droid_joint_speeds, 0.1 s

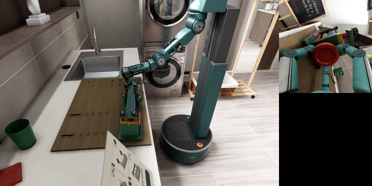R joints -15 44 38 63 -101 -46, 540 363 67, 5 100 0, 76 -4 64, 68, tips 0 -42 152, 37 21 152, -37 22 152. Torso joints 671. Base. Camera 524 1235 672, -3 -83 -56, -100 5 -2

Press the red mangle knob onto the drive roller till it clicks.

[-0.01, -0.04, 0.09, 0.01, -0.01, 0.05, 0.64, 0.000, 0.000, 0.000, 0.000, 0.000, 0.000, 0.000, 0.000, 0.000, 0.000, 0.000, 0.000, 0.00]
